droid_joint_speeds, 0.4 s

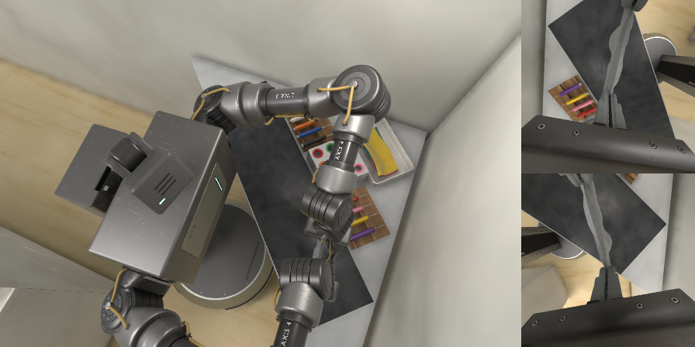R joints 119 12 -105 118 -69 21 106, 430 -79 1007, 1 0 -100, 100 0 1, 2. L joints 118 9 -104 115 -70 22 106, 429 55 1006, 0 0 -100, -100 0 0, 2. Torso joints 691. Base. Camera 371 -145 1969, -16 32 -93, 95 32 -6

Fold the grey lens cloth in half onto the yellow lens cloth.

[0.00, -0.01, 0.00, -0.01, 0.00, 0.00, 0.00, 0.96, 0.00, 0.01, 0.00, 0.01, 0.00, 0.00, 0.00, 0.96, 0.000, 0.000, 0.000, 0.159]
